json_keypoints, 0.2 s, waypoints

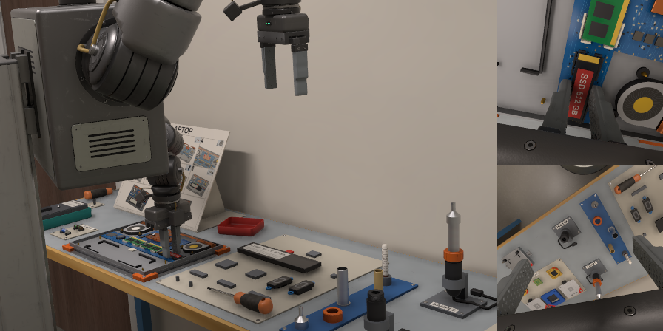R 367 -116 1291, 0 0 -100, 0 100 0, 110. L 295 452 828, 0 0 -100, 94 34 0, 21. Base. Camera -190 -1300 1457, 37 90 -23, 92 -39 -6
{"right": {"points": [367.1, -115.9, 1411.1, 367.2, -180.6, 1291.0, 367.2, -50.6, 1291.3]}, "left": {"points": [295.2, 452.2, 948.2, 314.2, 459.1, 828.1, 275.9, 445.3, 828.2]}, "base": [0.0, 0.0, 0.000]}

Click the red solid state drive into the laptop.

{"right": {"points": [369.1, -113.8, 1411.3, 369.1, -178.7, 1291.2, 369.1, -48.7, 1291.3]}, "left": {"points": [295.6, 452.7, 945.0, 304.6, 455.8, 824.9, 285.8, 449.0, 825.0]}}
